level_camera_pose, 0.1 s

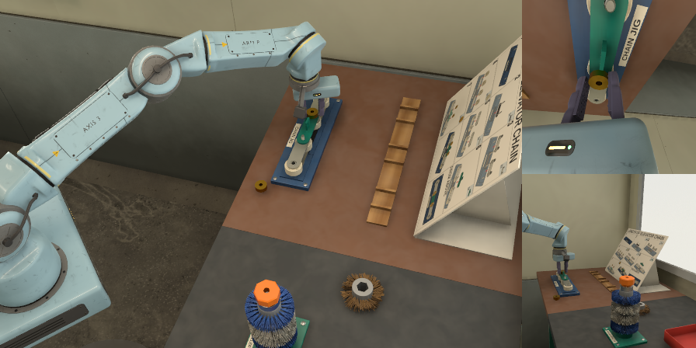R 8 990 1049, 0 100 0, -100 0 -6, 29. Base. Camera 1056, -8 75 66, 99 10 0
R502748512500600500400500494029 B500500500

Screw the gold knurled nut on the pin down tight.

R502748512500600500400500494041
